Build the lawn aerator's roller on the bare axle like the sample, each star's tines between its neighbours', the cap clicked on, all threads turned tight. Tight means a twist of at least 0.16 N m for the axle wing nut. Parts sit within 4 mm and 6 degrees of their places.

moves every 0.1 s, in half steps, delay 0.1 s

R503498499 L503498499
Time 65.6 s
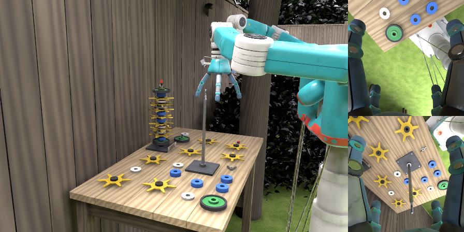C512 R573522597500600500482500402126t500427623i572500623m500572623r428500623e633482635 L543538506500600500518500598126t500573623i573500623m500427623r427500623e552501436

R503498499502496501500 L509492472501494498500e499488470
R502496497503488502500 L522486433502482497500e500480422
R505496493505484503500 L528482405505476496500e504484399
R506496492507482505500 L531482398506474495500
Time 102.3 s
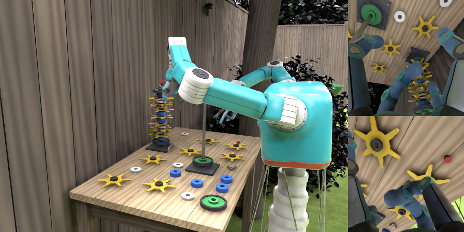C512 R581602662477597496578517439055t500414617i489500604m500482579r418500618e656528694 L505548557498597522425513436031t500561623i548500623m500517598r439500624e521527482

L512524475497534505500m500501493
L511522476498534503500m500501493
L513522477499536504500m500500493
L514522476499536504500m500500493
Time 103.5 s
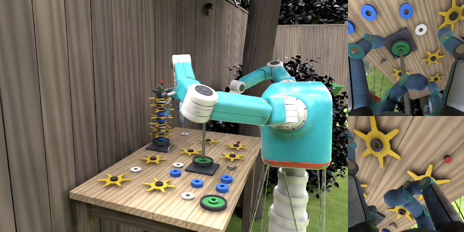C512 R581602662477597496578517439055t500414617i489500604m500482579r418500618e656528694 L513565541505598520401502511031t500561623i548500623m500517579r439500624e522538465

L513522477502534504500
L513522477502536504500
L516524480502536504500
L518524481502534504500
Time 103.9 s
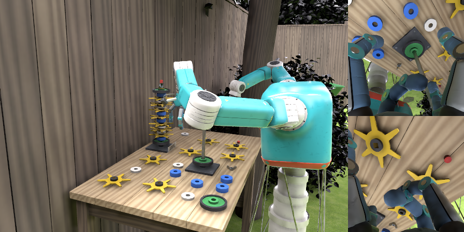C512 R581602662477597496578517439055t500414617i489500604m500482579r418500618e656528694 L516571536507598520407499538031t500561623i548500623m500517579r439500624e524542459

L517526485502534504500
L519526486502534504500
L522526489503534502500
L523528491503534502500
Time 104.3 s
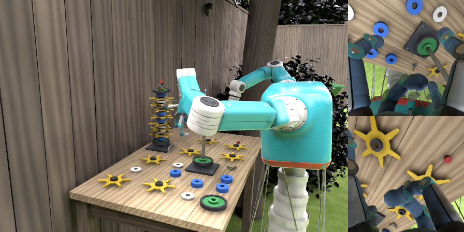C512 R581602662477597496578517439055t500414617i489500604m500482579r418500618e656528694 L519577533509598519421495561031t500561623i548500623m500517579r439500624e526545455

L523530494505536503500
L527530496505536503500
L526530498503534502500
L527530499504534501500
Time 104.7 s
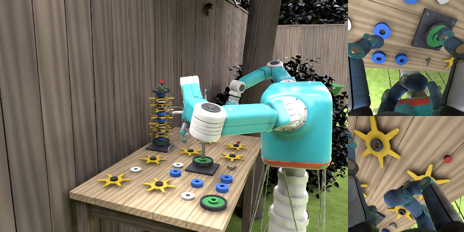C512 R581602662477597497578517439055t500414617i489500604m500482579r418500618e656528694 L525585532512597520440491579031t500561623i548500623m500517579r439500624e528549452

L527530499504534501500
L527530499504534501500
L527530499504536501500
L527530499504536501500
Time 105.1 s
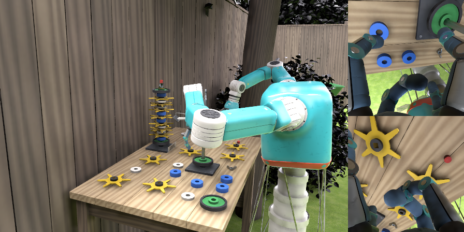C512 R581602662477597497578517439055t500414617i489500604m500482579r418500618e656528694 L531592532517597519463488592031t500561623i548500623m500517579r439500624e528554451

L528530498504534501500
L528530498506534499500
L527532499506534499500
L526532501506534499500
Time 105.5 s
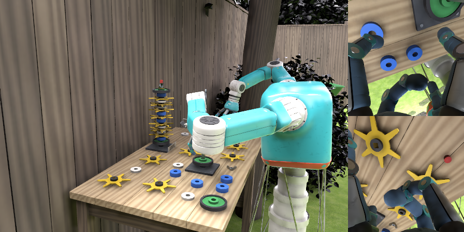C512 R581602662477597497578517439055t500414617i489500604m500482579r418500618e656528694 L537599531522596518489485598031t500561623i548500623m500517579r439500624e529559451

L527530499506534499500
L527530499506534499500
L527530499503534499500
L527530499504536498500
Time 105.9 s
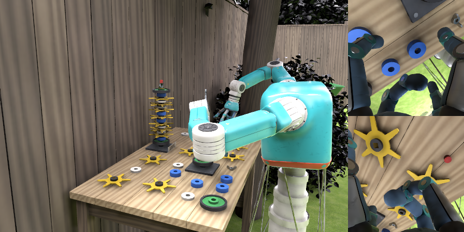C512 R581602662477597497578517439055t500414617i489500604m500482579r418500618e656528694 L542607531527595515514481597031t500561623i548500623m500517579r439500624e529564451

L527530499504534498500
L527530499504534498500e499518509
L527530499504534498500
L524528500504532498500
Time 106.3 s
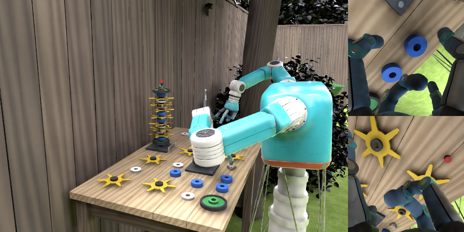C512 R581602662476597497578517439055t500414617i489500604m500482579r418500618e656528694 L548614531532594510540478589031t500561623i548500623m500517579r439500624e529569454

L516516498502520497500
hold
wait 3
L500498500
hold
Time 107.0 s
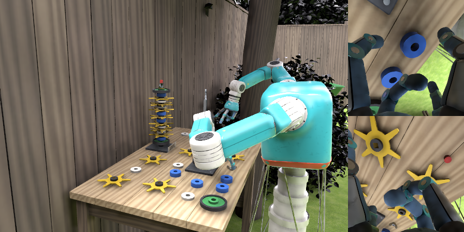C512 R581602662477597497578517439055t500414617i489500604m500482579r418500618e656528694 L551617531534594507549476584031t500561623i548500623m500517579r439500624e529572455

L500498500
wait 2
Li490500500
Li487500502
hold
Li480500496
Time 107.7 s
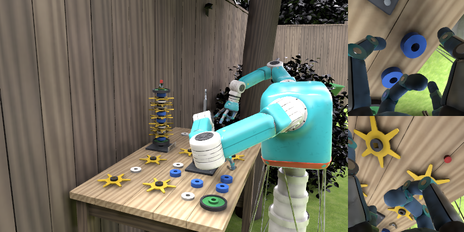C512 R581602662477597497578517439055t500414617i489500604m500482579r418500618e656528694 L551617531534594507549476584031t500561623i541500624m500517579r439500624e529572455

Li480500495
Li480500494
Li482500492
Li483500492
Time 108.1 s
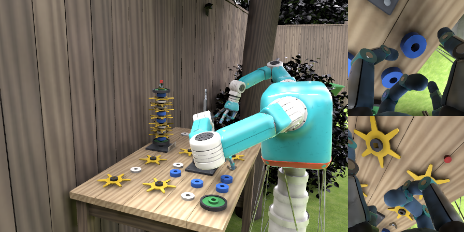C512 R581602662477597497578517439055t500414617i489500604m500482579r418500618e656528694 L551617531534594507549476584031t500561623i521500621m500517579r439500624e529572455

Li485500492
Li487500494
Li488500494
Li488500493
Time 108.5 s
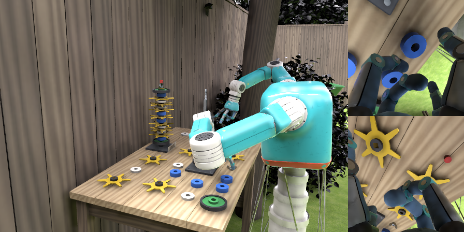C512 R581602662477597497578517439055t500414617i489500604m500482579r418500618e656528694 L551617531534594507549476584031t500561623i503500612m500517579r439500624e529572455

L503504499t500502500i494500496
L506532502i494500496
L509564504501500503500i495500496
L508570503
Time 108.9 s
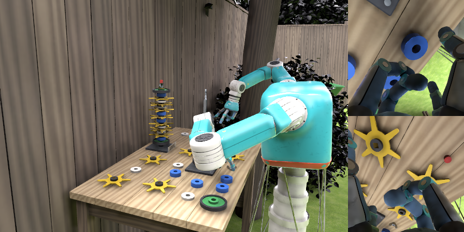C512 R581602662476597497578517439055t500414617i489500604m500482579r418500618e656528694 L551620531534594507549476584032t500563623i493500607m500517579r439500624e529574455

L504556501
L501530498
L500508500i499500499
L500500500500500500500
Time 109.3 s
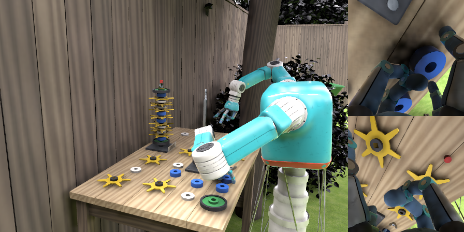C512 R581602662477597497578517439055t500414617i489500604m500482579r418500618e656528694 L552633532533594507550476583032t500563623i489500604m500517579r439500624e532581455

hold
Lt500490500r505500500
Lt500484501r511500501
Lt500484501r511500501
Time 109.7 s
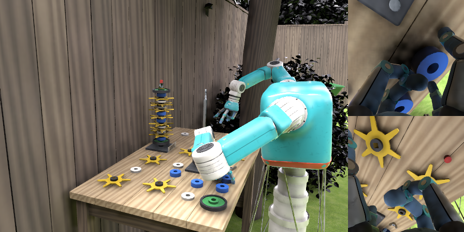C512 R581602662477597497578517439055t500414617i489500604m500482579r418500618e656528694 L552633532533594507550476583028t500558624i489500604m500517579r441500624e532581455

Lt500486499r511500501
Lr511500500
Lt500495499r511500500
Lr511500499
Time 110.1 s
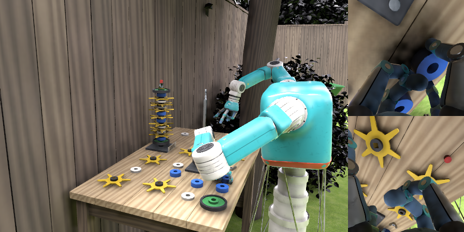C512 R581602662477597497578517439055t500414617i489500604m500482579r418500618e656528694 L552633532533594507550476583011t500542623i489500604m500517579r454500624e532581455

Lr511500499
Lr511500498
Li499500499r511500498
Lt500498500i498500499r510500498
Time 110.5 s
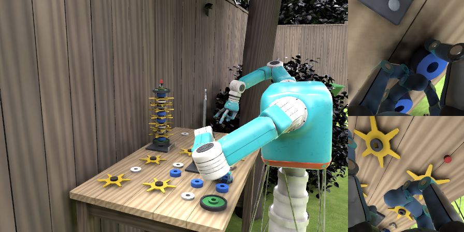C512 R581602662477597497578517439055t500414617i489500604m500482579r418500618e656528694 L552633532533594507550476583012t500542623i489500604m500517579r461500624e532581455

Lt500496499i497500498r510500498
Lt500494499r510500498
R497498498500502500500 L500490500t500492498i499500499
R475498490500508500500 L500454500t500490498r508500499
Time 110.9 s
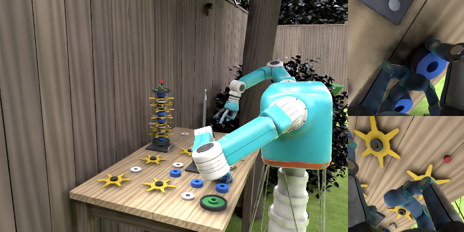C512 R581602662477597497578517439055t500414617i489500604m500482579r418500618e656528694 L552633532533594507550476583012t500543623i488500603m500517579r464500623e532581455

R452500482500516500500 L500416500500498500500t500489497
R444502476500520500500 L498400503500494500500
R444500476501520498500 L497398505500492500500t500500501i501500501r507500500
R445500474503518499500 L497398508500488500500t500500501
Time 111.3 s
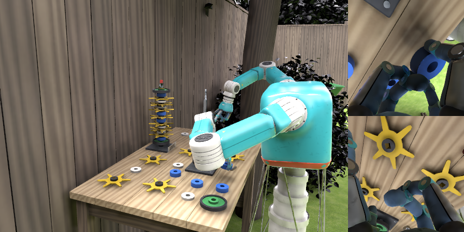C512 R570603658477597499570516430055t500414617i489500604m500482579r418500618e644529694 L551615532533594508547476585010t500541622i488500603m500518578r464500623e529573456

R446502473502518501500 L496400509500486500500t500499502i502500502
R448504470500520500500 L493398510500486500500t500495501i501500500r509500499
R449504465500520500500e429502480 L493398510501486498500t500491500i500500499r510500498
R450506463500520500500e431502477 L493400510499484497500t500488498r510500497
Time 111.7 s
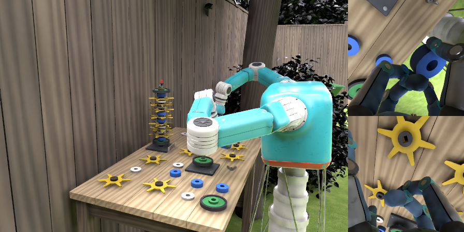C512 R558604652478597503559516421055t500414617i489500604m500482579r418500618e628530692 L550593534531594512538476589014t500545624i489500604m500517579r467500624e525562458

R454506461500520500500e435506475 L493400510500484500500
R459510457500522500500e434506469 L495398511500486500500
R461508454500522500500e434506465 L496398509500486500500r505500499
R465510452500520500500e442510468 L494400508500484500500r508500498
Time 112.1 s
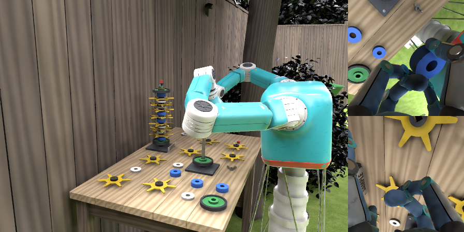C512 R548607643479598506545516412055t500414617i489500604m500482579r418500618e612531686 L549571537530594515528476593012t500543624i489500603m500517579r467500624e523549461

R466512450500520500500 L492400512500484500500r510500498
R470512448500520500500 L492400516500484500500
R476512447500518500500 L489404519500480500500
R478514444500518500500 L482406526500476500500
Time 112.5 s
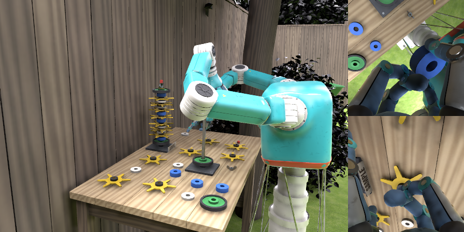C512 R541610632481598509532515406055t500414617i489500604m500482579r418500618e599534678 L546550540528594519516476596012t500542624i489500603m500517579r466500624e522537467

R481516443500518500500 L476414535500472500500e507436532
R483516443500518500500 L470430547500468500500e511436530
R486514442500518500500 L466448554500466500500e508452534
R486514442500518500500 L462472556500466500500
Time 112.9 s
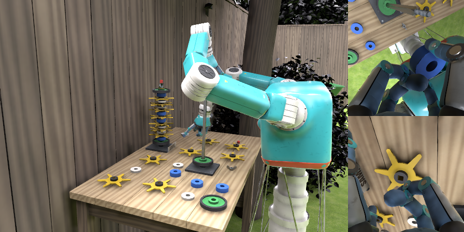C512 R536614619483598512518515403055t500414617i489500604m500482579r418500618e589537668 L540533549523594525494476597012t500542624i489500603m500517579r466500624e523523474

R486514447500516500500 L463488555502468501500
R491508467500510500500 L478496536502480501500
R501500488
hold
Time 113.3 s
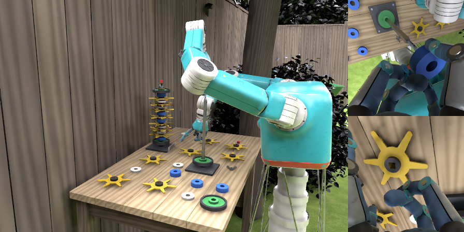C512 R534617610484598514508515401055t500414617i489500604m500482579r418500618e582540659 L534530559519594529476476594012t500542624i489500603m500517579r466500624e523519482

hold
R500498500 L501498498
hold
hold
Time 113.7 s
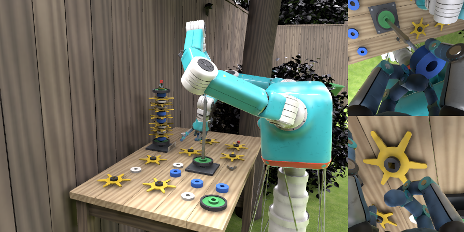C512 R534617610484598513509515402055t500414617i489500604m500482579r418500618e582540659 L534530558518594529476476594012t500542624i489500603m500517579r466500624e523519482

hold
L504498498
hold
L503496499
hold
Rt500509504r508500504
Rr506500503
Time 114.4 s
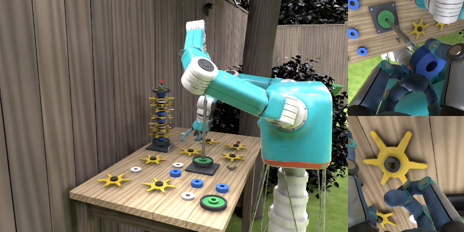C512 R534617610484598513509515402055t500414617i489500604m500482579r418500618e582540659 L534530558518594529476476594012t500542624i489500603m500517579r466500624e523519482

Rt500510504
Rt500510503r503500501
Rt500511503r503500501
Rt500511502r503500501
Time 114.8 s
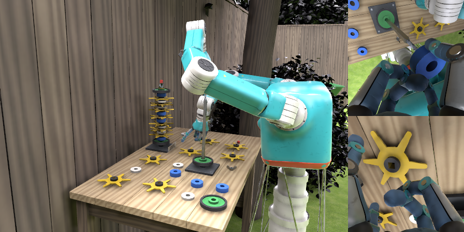C512 R534617610484598513509515402042t500427622i489500604m500482579r424500621e582540659 L534530558518594529476476594012t500542624i489500603m500517579r466500624e523519482

Rt500508501r503500501
hold
Rr503500500
hold
Rr503500500
Rr504500501
Rr504500501
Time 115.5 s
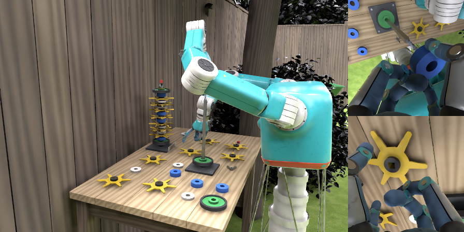C512 R534617610484598513509515402032t500437623i489500604m500482579r431500623e582540659 L534530558518594529476476594012t500542624i489500603m500517579r466500624e523519482

Rr504500501 L504504501
Rr503500500 L508518503
Rr503500500 L506528502
Rr503500500 L506530499
Rr503500500 L503530499
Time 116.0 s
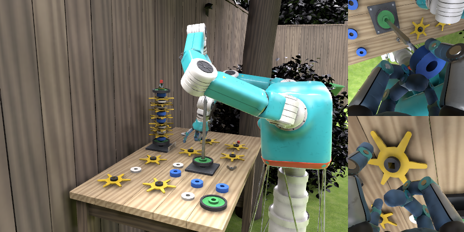C512 R534617610484598513509515402032t500437623i489500604m500482579r435500623e582540659 L535534559518594529476476594012t500542624i489500603m500517579r466500624e523521481

Rr503500500 L503530499
L503532499
L501532498
L501536498
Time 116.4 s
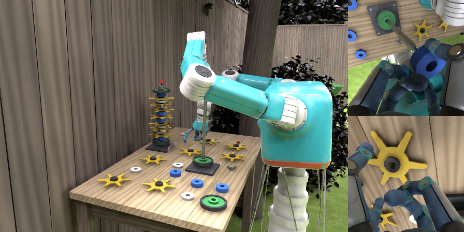C512 R534617610484598513509515402032t500437623i489500604m500482579r438500623e582540659 L535542559518594529476476594012t500542624i489500603m500517579r466500624e522525479

L501538498
L501544498
L503548499
L503558499
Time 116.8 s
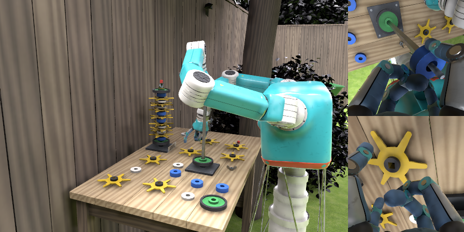C512 R534617610484598513509515402032t500437623i489500604m500482579r439500623e582540659 L535551559518594529476476594012t500542624i489500603m500517579r466500624e521530477

L502574501
L502584501
L503588499
L501588498
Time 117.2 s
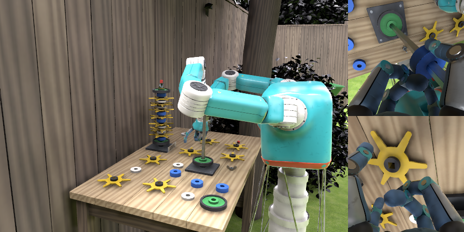C512 R534617610484598513509515402032t500437623i489500604m500482579r439500623e582540659 L535567559518594529476476594012t500542624i489500603m500517579r466500624e520538475

L501588498e500540490
L503588499
L502586501
L502586501
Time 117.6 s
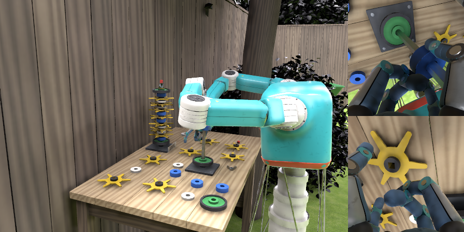C512 R534617610484598513509515402032t500437623i489500604m500482579r439500623e582540659 L535588559518594529476476594012t500542624i489500603m500517579r466500624e519548472

L501588498
R501516498 L501588498
R499552497 L502588501
R499570497499498502500 L502574501
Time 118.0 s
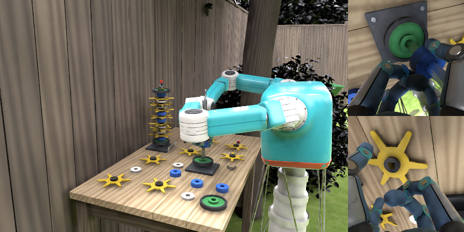C512 R534618610484598513509515402032t500437623i489500604m500482579r439500623e582541659 L535608559519594529476476594012t500542624i489500603m500517579r466500624e520559471

R501566498e494536491 L503548499
R503544499 L501522498
R503518499500500500500 L501506498
hold
